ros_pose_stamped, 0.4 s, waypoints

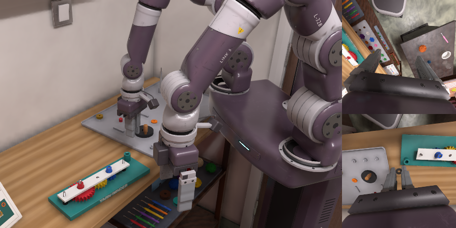R 352 -255 117, -1 -1 -100, 77 64 -1, 17. L 378 169 233, 0 0 -100, 0 100 0, 94. Base. Camera 623 717 743, -33 -81 -48, -93 36 5
right_pose: {position: {x: 0.3515, y: -0.2546, z: 0.1173}, orientation: {x: -0.425, y: -0.905, z: 0.006, w: 0.003}}
right_gripper: {position: 0.0168}
left_pose: {position: {x: 0.3784, y: 0.1685, z: 0.2326}, orientation: {x: 0.000, y: -1.000, z: -0.001, w: 0.001}}
left_gripper: {position: 0.0940}
base: {forward: 0.0000, left: 0.0000, turn_left: 0.000}

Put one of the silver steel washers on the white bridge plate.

right_pose: {position: {x: 0.4921, y: -0.1622, z: 0.1128}, orientation: {x: -0.425, y: -0.905, z: 0.001, w: 0.001}}
right_gripper: {position: 0.0000}
left_pose: {position: {x: 0.3783, y: 0.1686, z: 0.2327}, orientation: {x: 0.000, y: -1.000, z: 0.000, w: 0.001}}
